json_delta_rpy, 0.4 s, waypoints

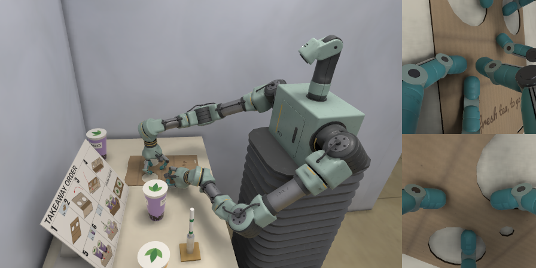R 569 -319 803, -7 1 -100, 99 -12 -7, 50, tips 0 -33 134, 28 16 133, -30 17 134. L 501 -225 817, 42 -70 -57, 29 -49 82, 13, tips 0 17 147, 14 -3 145, -13 -3 145. Base. Camera 631 763 1677, -22 -82 -52, -97 22 5

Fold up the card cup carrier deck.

{"right": {"position": {"x": 0.8, "y": 0.2, "z": -2.8}, "rotation": {"roll": 0.1, "pitch": 0.0, "yaw": -0.1}, "grip": 0.32, "thumb": {"thumb_x": 0.0, "thumb_y": 4.9, "thumb_z": -1.8}, "index": {"index_x": -2.9, "index_y": -1.0, "index_z": -0.4}, "middle": {"middle_x": 0.4, "middle_y": 1.0, "middle_z": 1.6}}, "left": {"position": {"x": 0.2, "y": 0.1, "z": -6.9}, "rotation": {"roll": 0.4, "pitch": 0.2, "yaw": 0.1}, "grip": 0.20, "thumb": {"thumb_x": 0.0, "thumb_y": -0.1, "thumb_z": -0.1}, "index": {"index_x": 1.2, "index_y": -14.2, "index_z": 3.4}, "middle": {"middle_x": -5.8, "middle_y": -15.4, "middle_z": 4.3}}, "base": {"forward": 0.1, "left": -0.3, "turn_left": 0.0}}
